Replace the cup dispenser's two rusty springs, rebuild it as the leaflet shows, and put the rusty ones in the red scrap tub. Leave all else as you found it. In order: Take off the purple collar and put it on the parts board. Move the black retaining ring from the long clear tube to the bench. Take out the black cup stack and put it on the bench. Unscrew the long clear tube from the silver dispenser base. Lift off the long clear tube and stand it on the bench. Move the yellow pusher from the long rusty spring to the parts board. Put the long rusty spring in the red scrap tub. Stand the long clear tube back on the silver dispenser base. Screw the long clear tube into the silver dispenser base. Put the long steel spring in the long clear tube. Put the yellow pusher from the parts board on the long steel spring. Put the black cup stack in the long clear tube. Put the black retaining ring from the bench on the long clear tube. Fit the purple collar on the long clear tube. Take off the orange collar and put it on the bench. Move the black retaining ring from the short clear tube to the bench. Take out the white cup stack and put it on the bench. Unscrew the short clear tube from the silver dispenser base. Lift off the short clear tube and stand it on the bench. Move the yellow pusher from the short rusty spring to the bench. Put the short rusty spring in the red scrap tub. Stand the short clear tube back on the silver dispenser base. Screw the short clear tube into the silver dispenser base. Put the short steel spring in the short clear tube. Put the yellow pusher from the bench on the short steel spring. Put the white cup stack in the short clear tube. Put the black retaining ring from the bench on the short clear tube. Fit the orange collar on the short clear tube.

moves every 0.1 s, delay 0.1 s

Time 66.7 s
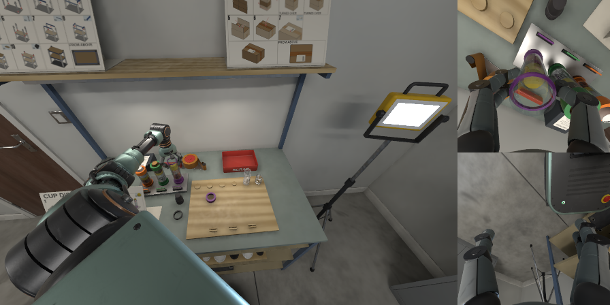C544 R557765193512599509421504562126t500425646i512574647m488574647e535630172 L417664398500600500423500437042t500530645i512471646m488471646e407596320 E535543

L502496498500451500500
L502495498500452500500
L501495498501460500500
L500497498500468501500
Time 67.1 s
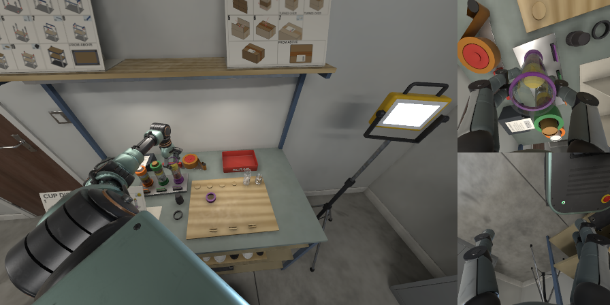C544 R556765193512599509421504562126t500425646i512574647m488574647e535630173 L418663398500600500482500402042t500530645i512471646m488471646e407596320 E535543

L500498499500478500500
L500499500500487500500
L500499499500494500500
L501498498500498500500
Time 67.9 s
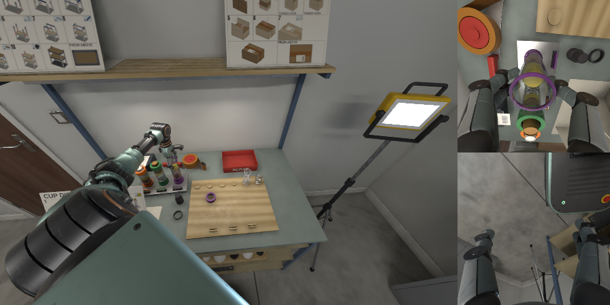C544 R556765193512599509421504562126t500425646i512574647m488574647e535630173 L418663398500600500511500401042t500530645i512471646m488471646e407596320 E535543

L500474499
L501471498
L500469498
L500468498
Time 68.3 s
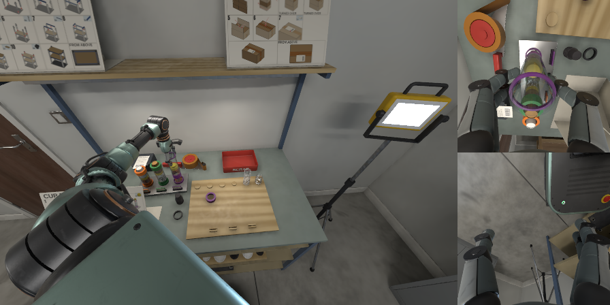C544 R556765193512599509421504562126t500425646i512574647m488574647e535630173 L418653398500600500511500401042t500530645i512471646m488471646e403592320 E535543

L500468499
L500469499
L500469499
L501469498
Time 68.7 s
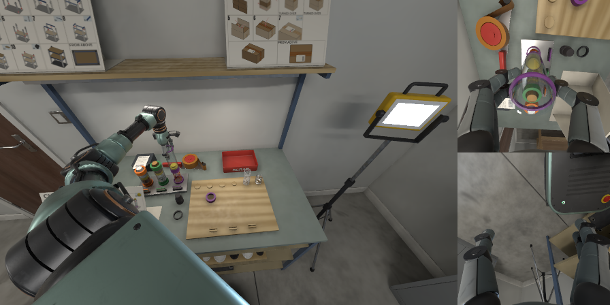C544 R556765193512599509421504562126t500425646i512574647m488574647e535630173 L418640398500600500511500401042t500530645i512471646m488471646e399585321 E535543

L501468498
L502469499
L510472501
L520481503500501500500
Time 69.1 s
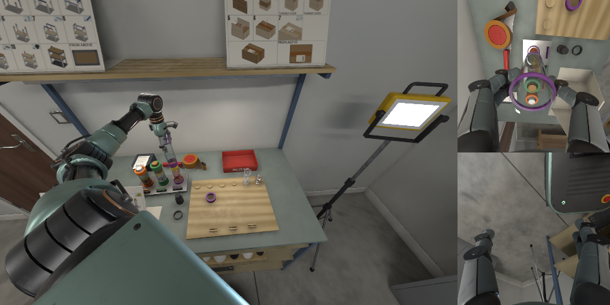C544 R556765193512599509421504562126t500425646i512574647m488574647e535630173 L418627399500600500511500401042t500530645i512471646m488471646e397578322 E535543

L533496507
L542511510500502500500
L541523510
L534528508
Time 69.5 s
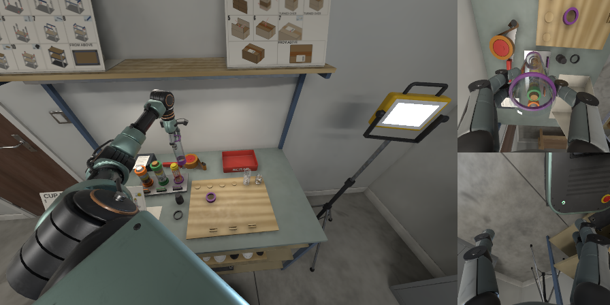C544 R556765193512599509421504562126t500425646i512574647m488574647e535630173 L432628402501600500509500400042t500530645i512471646m488471646e409587327 E535543

L522523505
L512515502
L504506500
hold
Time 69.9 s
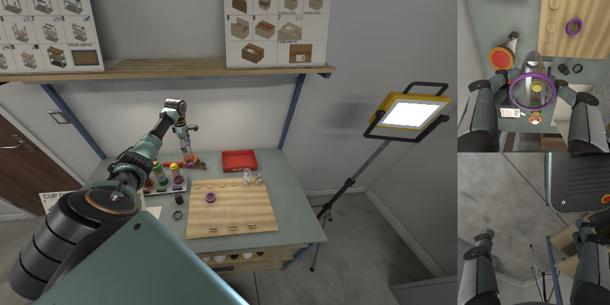C544 R556765192512599509421504562126t500425646i512574647m488574647e535630172 L440637404500600500509500400042t500530645i512471646m488471646e420595329 E535543

hold
hold
L501499498
R500504499e500505500 L501503498e500505500
R500512499e500512500 L500510498e500512500
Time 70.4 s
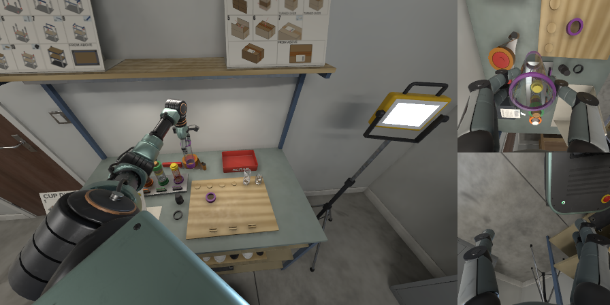C544 R556765193512599509421504562126t500425646i512574647m488574647e535630173 L441638405500600500509500400042t500530645i512471646m488471646e421595329 E535543

R500520499e501520502 L500518498e500520500
R500526499e504524506 L500524498e500523499
R500527499e504525507 L500525498e500524499
R501523500e502523502 L500522498e500523500
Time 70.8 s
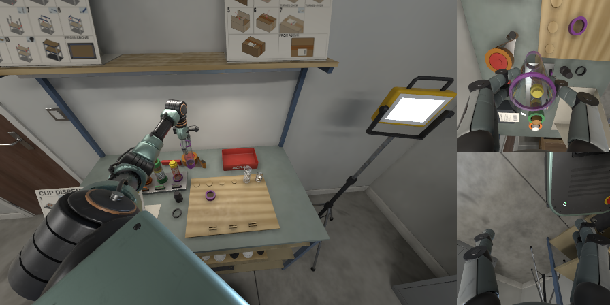C544 R556766193512599509421504562126t500425646i512574647m488574647e536631174 L441639405500600500509500400042t500530645i512471646m488471646e421596329 E535543

R500521499e500521499 L500519498e500521500
R500521498e500521500 L500518498e500521500
R500518499e498520496 L500516498e500520501
R500511499e494514490 L501509499e500516501
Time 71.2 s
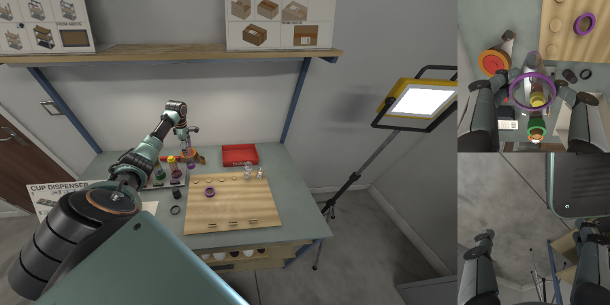C544 R556767193512599509421504562126t500425646i512574647m488574647e537631175 L441639404500600500509500400042t500530645i512471646m488471646e420596329 E535543

hold
hold
L500498498
hold
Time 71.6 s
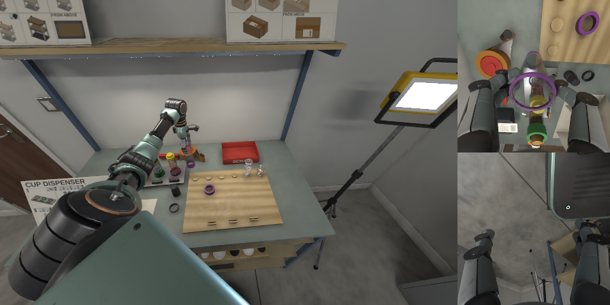C544 R556765192512599509421504562126t500425646i512574647m488574647e535630172 L441637405500600500509500400042t500530645i512471646m488471646e420595329 E535543

hold
L508500501
L517502504
L530502509
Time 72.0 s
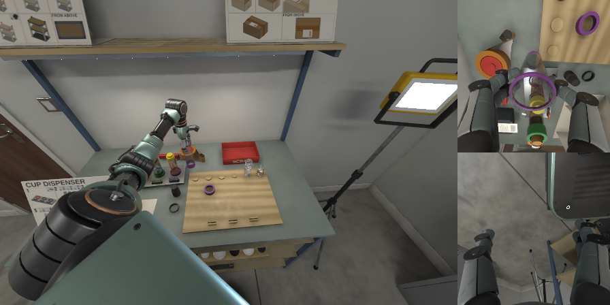C544 R556765193512599509421504562126t500425646i512574647m488574647e535630173 L442638405500600500509500400042t500530645i512471646m488471646e422596330 E535543

L540502513
L548505516500499500500
L550511517500498501500
L543519514
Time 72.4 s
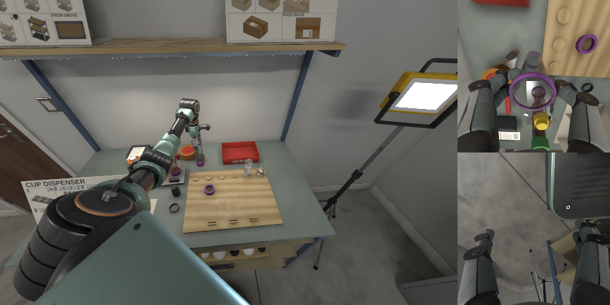C544 R556765193512599509421504562126t500425646i512574647m488574647e535630173 L457640410501600499509499400042t500530645i512471646m488471646e438596334 E535543

L528524509
L513523504
L503517501
L499509499
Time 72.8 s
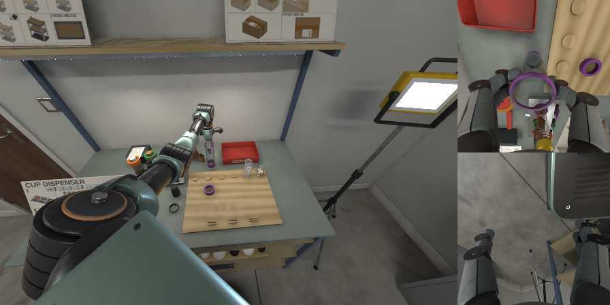C544 R556765192511599509421504562126t500425646i512574647m488574647e534630172 L470650415500600499510499401042t500530645i512471646m488471646e453592338 E535543

hold
hold
hold
L500501499500499500500t500482495i500515497m500514497
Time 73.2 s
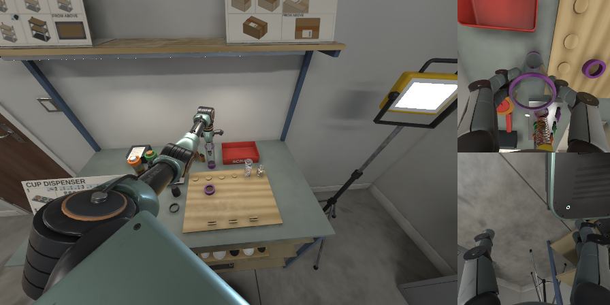C544 R556765193512599509421504562126t500425646i512574647m488574647e535630173 L470652416500600500510500401042t500530645i512471646m488471646e454593338 E535543

L500501499500497500500t500494499i500505499m500505499
L500501499500497500500t500501500i500499500m500499500
L500500499500497500500t500502500i500498500m500498500
L500493499t500502500i500497500m500497500
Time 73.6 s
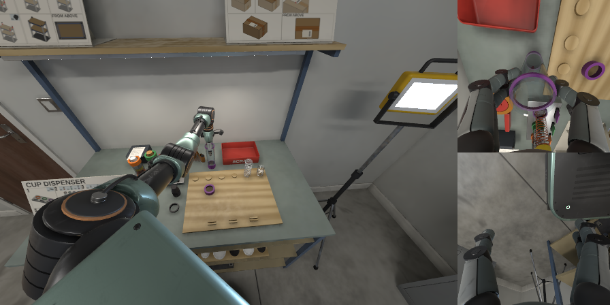C544 R556765193512599509421504562126t500425646i512574647m488574647e535630173 L470652416500600500513500401044t500531645i512470646m488470646e454593338 E535543

L499484499t500503500i500496500m500496500
L499474499t500512500i500488500m500488500
L499468498t500519500i500482500m500482500
L499467497t500515500
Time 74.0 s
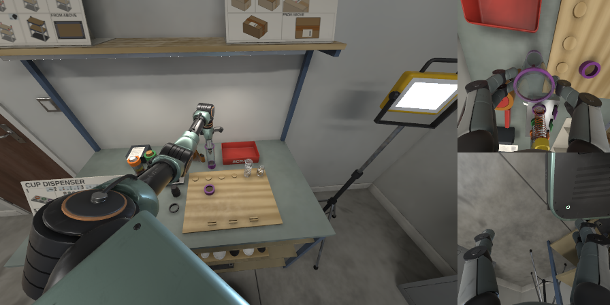C544 R556765192512599509421504562126t500425646i512574647m488574647e535630172 L470646415500600500515500401055t500537645i512465647m488465646e453592338 E535543

L497466497m500491500
L486471493500501500500i500496500
L472474489
L458484484500501500500
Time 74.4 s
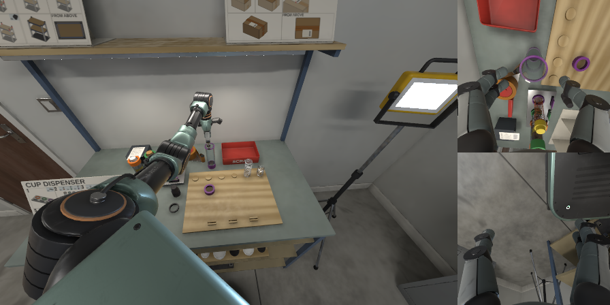C544 R556765193511599509421504562126t500425646i512574647m488574647e534630173 L468633414500600500514500401084t500551645i512450647m488450647e449591339 E535543

L449492481500502499500
L445500480
L446505482499501500500
L448508482499501500500
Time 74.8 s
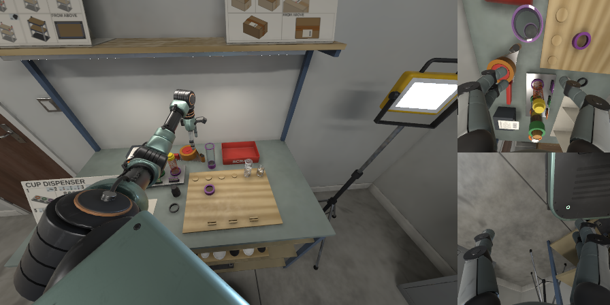C544 R556765193512599509421504562126t500425646i512574647m488574647e535630173 L448629408500600501512501401085t500551645i512449647m488450647e429594334 E535543

L449509482
L454507484500501500500
L460505486
L472502489
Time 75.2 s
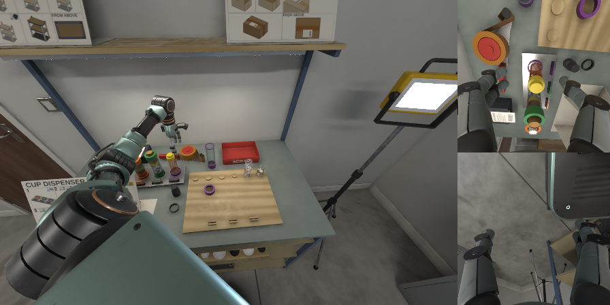C544 R556765193512599509421504562126t500425646i512574647m488574647e535630173 L426633401500600500511500401085t500551645i512449647m488450647e407588325 E535543

L483499492
L492499496
hold
hold
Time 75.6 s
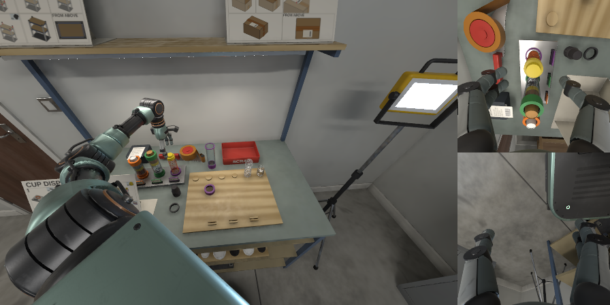C544 R556765193512599509421504562126t500425646i512574647m488574647e535630173 L418634398500600500511500401085t500551645i512449647m488450647e398581321 E535543

hold
hold
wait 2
L500499498
hold
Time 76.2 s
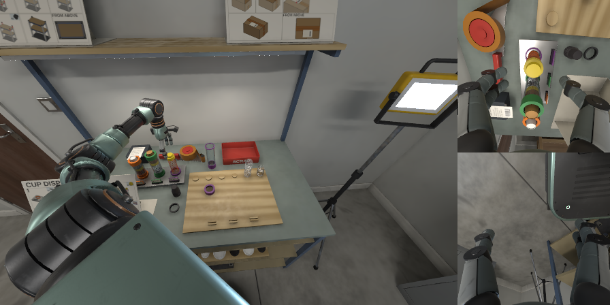C544 R556765193512599509421504562126t500425646i512574647m488574647e535630173 L417634398500600500511500401085t500551645i512449647m488450647e398581321 E535543

L500499499
hold
hold
L501510498t500490500i500508500m500508500
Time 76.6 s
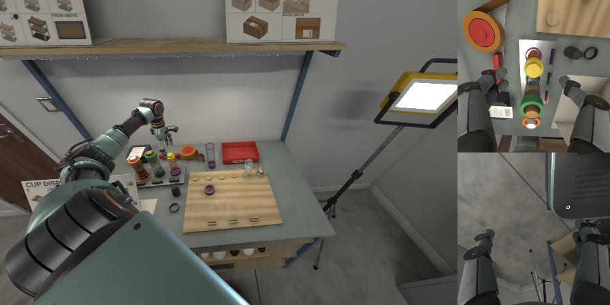C544 R556765193512599509421504562126t500425646i512574647m488574647e535630173 L417635398500600500511500401085t500551645i512449647m488450647e398581321 E535543

L502521498t500486500i500512500m500512500
L502524499i500512500m500512500
L501521499t500494500i500512500m500512500
L501515499t500492500i500512500m500512500
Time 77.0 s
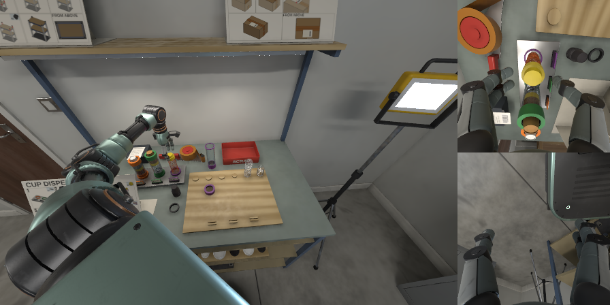C544 R556765193512599509421504562126t500425646i512574647m488574647e535630173 L418643398500600500511500401061t500539645i512461647m488461647e400585321 E535543

L501508499t500489500i500512500m500512500
Lt500488500i500512500m500512500
Lt500488500i500511500m500511500
Lt500498499i500502499m500502499
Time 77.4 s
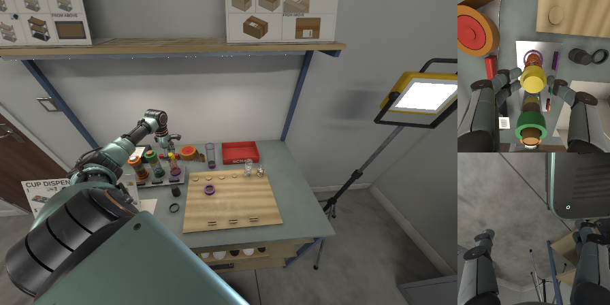C544 R556765193512599509421504562126t500425646i512574647m488574647e535630173 L418647398500600500511500401037t500528646i512474647m488474647e401588321 E535543

Lt500494498i500504498m500505498
Lt500488496i500507497m500509497
Li500508497
L500497498t500486496i500509498m500511497
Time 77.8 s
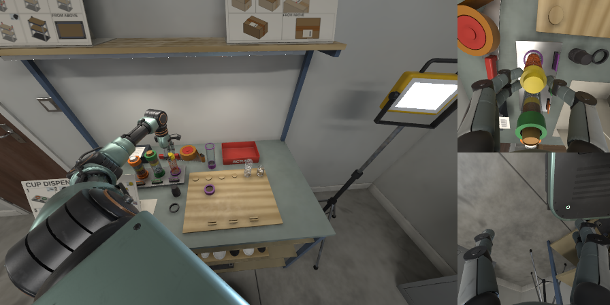C544 R556765193512599509421504562126t500425646i512574647m488574647e535630173 L418646398500600500511500401036t500527645i512475646m488474647e401588321 E535543

L500491498
L502484497
L509481492
L518484484
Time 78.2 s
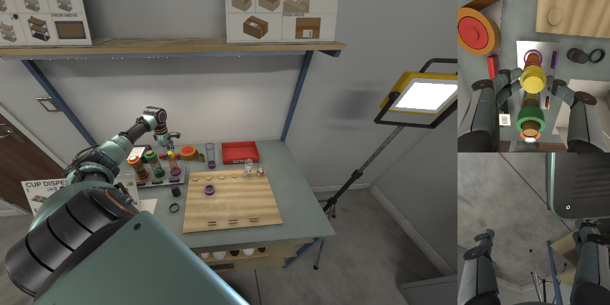C544 R556765193512599509421504562126t500425646i512574647m488574647e535630173 L418642398500600500511500401035t500527645i512475646m488474647e400586321 E535543

L528495474
L535509467
L537522464
L536529466
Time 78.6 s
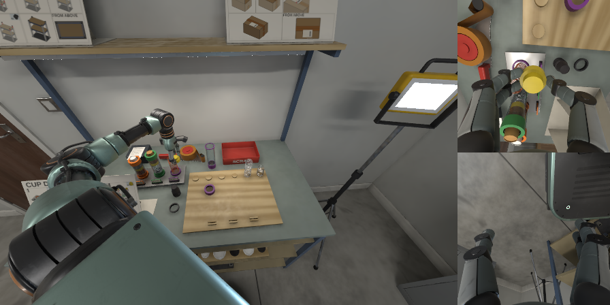C544 R556765193512599509421504562126t500425646i512574647m488574647e535630173 L431643387499600500511501401035t500527645i512475646m488474647e394580318 E535543

L533536468
L530539470
L526542472
L523544475
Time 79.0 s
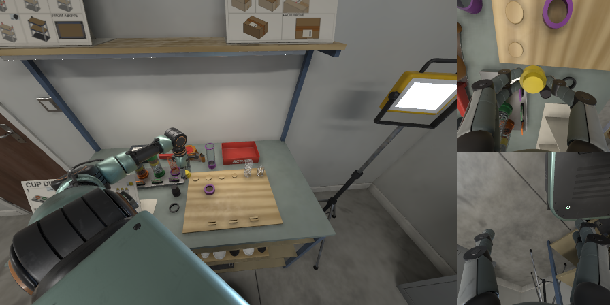C544 R556765193512599509421504562126t500425646i512574647m488574647e535630173 L444659374500600500511500401035t500527645i512475646m488474647e395591312 E535543

L518543480
L512540486
L506530492
L502518497
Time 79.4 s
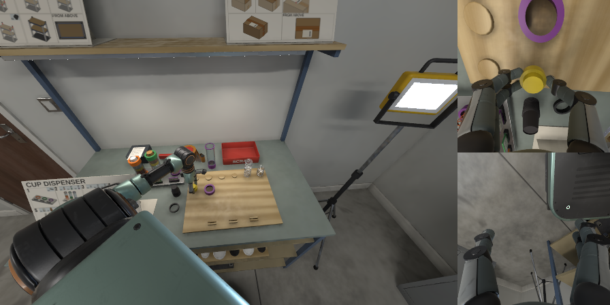C544 R556765193512599509421504562126t500425646i512574647m488574647e535630173 L450677366500600500511500401035t500527645i512475646m488474647e403609303 E535543

L500509499
hold
hold
L500500500500501500500t500490497i500507498m500508498
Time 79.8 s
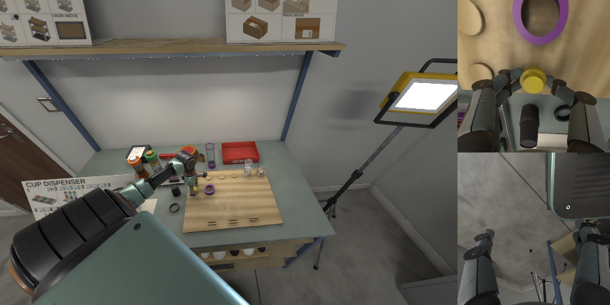C544 R556765193512599509421504562126t500425646i512574647m488574647e535630173 L450680366500600500511500401035t500527645i512475646m488474646e406612301 E535543

L500500500500502500500t500497499i500502499m500503499
L500499499500503500500t500501500i500499500m500499500
L500498499500503500500t500502500i500498500m500498500
L500491499t500503500i500497500m500497500
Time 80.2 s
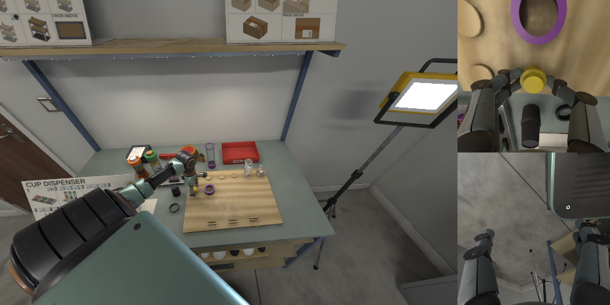C544 R556765193512599509421504562126t500425646i512574647m488574647e535630173 L450680366500600500507500400038t500529645i512474646m488473646e406612301 E535543

L500481500t500504500i500496500m500496500
L499470502t500511500i500487500m500488500
L496463505500499500500t500519500i500480500m500481500
L487458514t500517500i500481500m500482500
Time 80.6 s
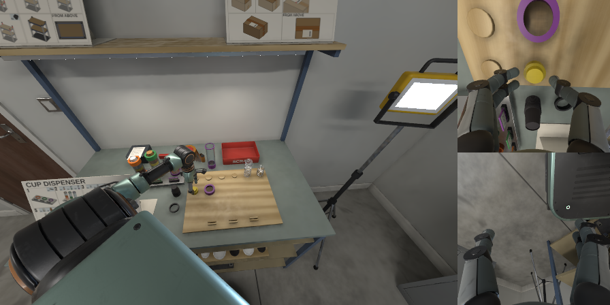C544 R556765193512599509421504562126t500425646i512574647m488574647e535630173 L450671367500600500507500400054t500536645i512466647m488465647e402608304 E535543

L479456523500499500500t500511500
L472457529500499500500
L468460533500498500500
L464466535
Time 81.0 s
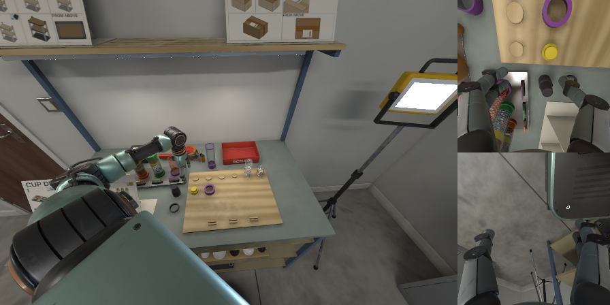C544 R556765193512599509421504562126t500425646i512574647m488574647e535630173 L440653378500600500509500400083t500550645i512451646m488451647e395590312 E535543

L462471535
L461478534
L464485530500499500500
L473492521
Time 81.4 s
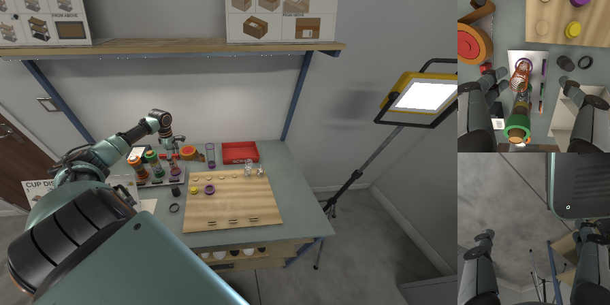C544 R556765193512599509421504562126t500425646i512574647m488574647e535630173 L424642393500600500510500400083t500551645i512450646m488451647e395582318 E535543

L483497513
L493499505
L498499501
hold
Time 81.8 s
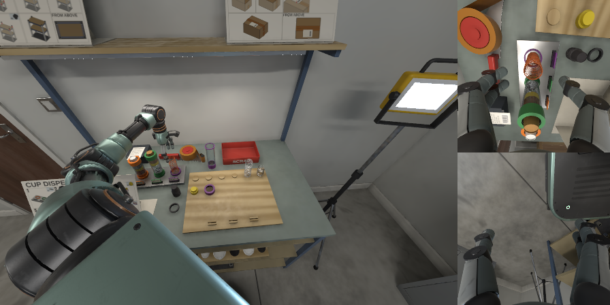C544 R556765193512599509421504562126t500425646i512574647m488574647e535630173 L417641398500600500511499401083t500551645i512450646m488451647e399585321 E535543

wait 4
L501498499
hold
hold
hold
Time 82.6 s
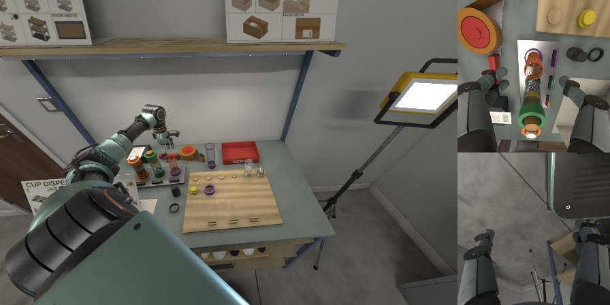C544 R556765193512599509421504562126t500425646i512574647m488574647e535630173 L417641399500600500510500401083t500551645i512450646m488451647e400585321 E535543

L501509499t500490500i500509500m500509500
L501518499t500486500i500512500m500512500
L501522498i500512500m500512500
L500519498t500493500i500512500m500512500
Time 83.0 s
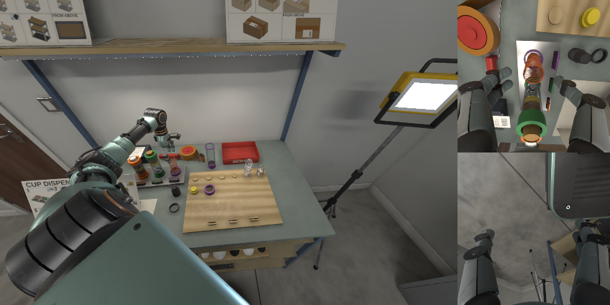C544 R556765193512599509421504562126t500425646i512574647m488574647e535630173 L418647399500600500510500401064t500540646i512459646m488459647e401587321 E535543

L500513498t500489500i500512500m500512500
L501506499t500489500i500512500m500512500
L501502499t500488500i500512500m500512500
Lt500489500i500511500m500511500
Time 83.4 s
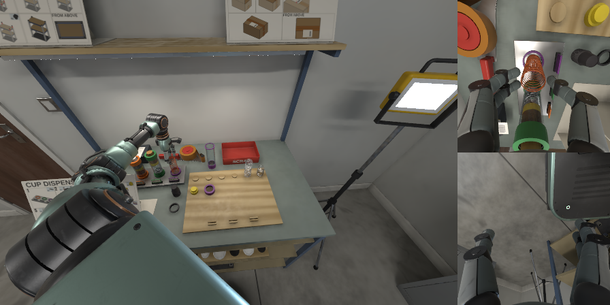C544 R556765193512599509421504562126t500425646i512574647m488574647e535630173 L418652398500600500510500401039t500529646i512472647m488473647e403590320 E535543

Lt500496499i500502499m500502499
Lt500491497i500504498m500506498
Lt500486494i500508496m500510496
Li500509497
L500497498t500486495i500511497m500513496
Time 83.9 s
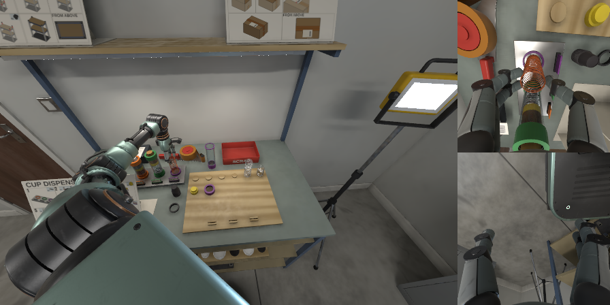C544 R556765193512599509421504562126t500425646i512574647m488574647e535630173 L418652399500600500510500401033t500525645i512475646m488475647e403591320 E535543

L501490498t500486496
L501481500501500499500
L506471505504496496500
L512465512508491493500t500488496i500509498m500511497
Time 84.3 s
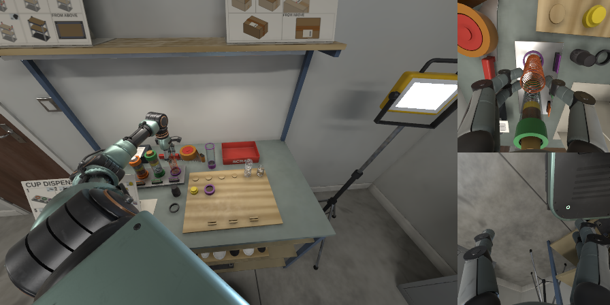C544 R556765193512599509421504562126t500425646i512574647m488574647e535630173 L418649399501600500510500401033t500525645i512476646m488475646e401589320 E535543

L522466520511487489500t500490498i500507499m500509498
L531468527513484486500
L539474530513484484500
L544481530512485483500t500489497i500508498m500510498
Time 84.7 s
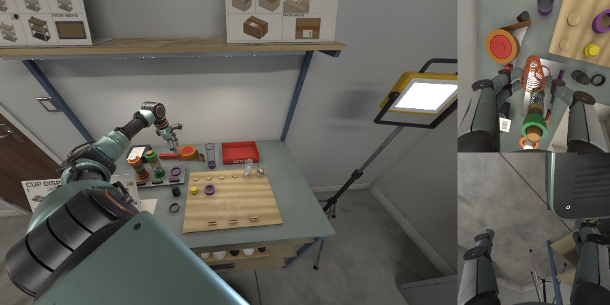C544 R556765193512599509421504562126t500425646i512574647m488574647e535630173 L427635407514598516529512405033t500526646i512475646m488475646e399582321 E535543

L548488528511485483500t500487496i500509497m500511497
L551493525510486484500t500486495i500510497m500512497
L553499522509488484500t500485495i500511497
L554503519508490485500
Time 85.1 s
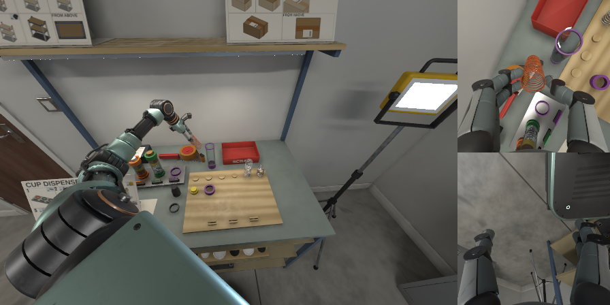C544 R556765193512599509421504562126t500425646i512574647m488574647e535630173 L447629420531588535552515416033t500525645i512476646m488475647e406589324 E535543

L554507516507490486500m500513496
L555511513506491486500
L555514509506493487500
L555516507505494489500
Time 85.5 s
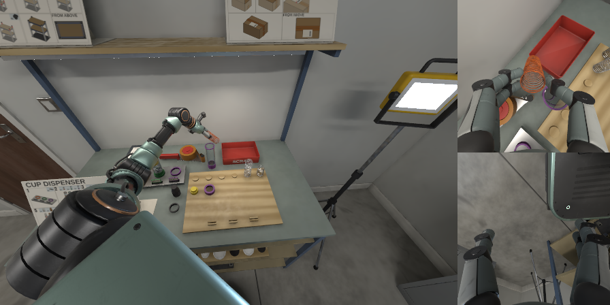C544 R556765193512599509421504562126t500425646i512574647m488574647e535630173 L470633428542577548566510426033t500525645i512476646m488475646e420600325 E535543

L555518505504494490500
L556519503504495491500
L555520501504496492500
L554520501503497493500
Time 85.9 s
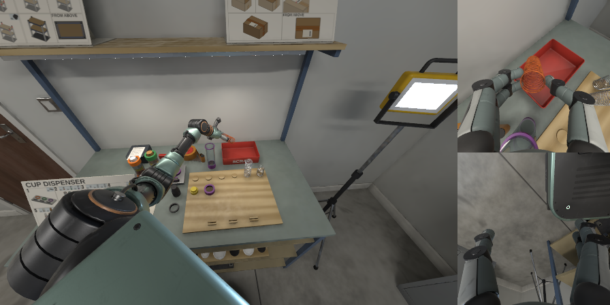C544 R556765193512599509421504562126t500425646i512574647m488574647e535630173 L494640431549567556573504432033t500525645i512476646m488475646e437610324 E535543

L548517501502498496500
L544513502501499498500
L532507502
L520503502
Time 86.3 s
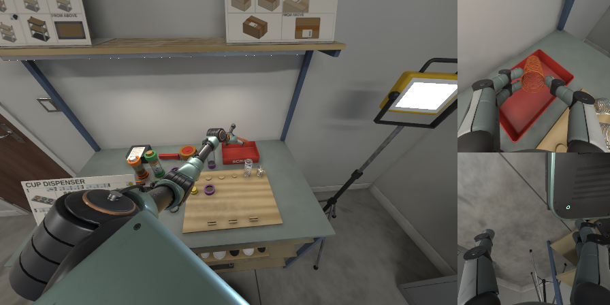C544 R556765193512599509421504562126t500425646i512574647m488574647e535630173 L515648432552562559576500434033t500525645i512476646m488475646e454612324 E535543

L508500501t500488496i500509498m500511497
L502499499t500490497i500507498m500509498
hold
hold
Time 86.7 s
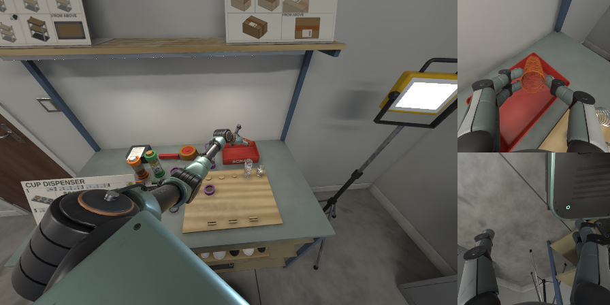C544 R556765193512599509421504562126t500425646i512574647m488574647e535630173 L520649433551562560576500435033t500525645i512476646m488475646e459610325 E535543

hold
hold
L499506499
L499515499
L499524499
